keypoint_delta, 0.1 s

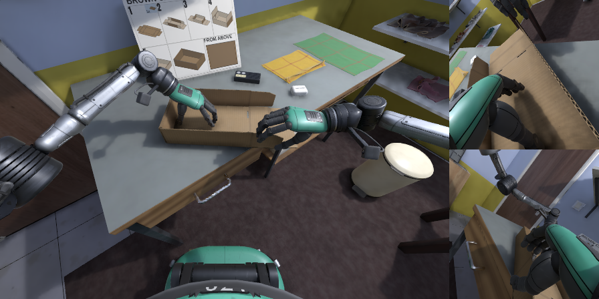R 124 359 268, -59 81 1, -81 -59 2, 55, tips 15 12 124, 21 81 125, 4 82 125, -13 82 121, -27 85 109. L -97 417 397, 3 100 0, -100 3 4, 96, tips 15 12 123, 21 -102 125, 4 -106 125, -13 -107 121, -28 -104 102. Base. Head 0 44. Camera 1217, 0 83 56, 100 0 0

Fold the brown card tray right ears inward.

R500501501503503499496498499t500500500i500499500m500500500r500499500 L500508500500500500500500500t500500500i500497499m500500500r500500500l500500500 B500500500
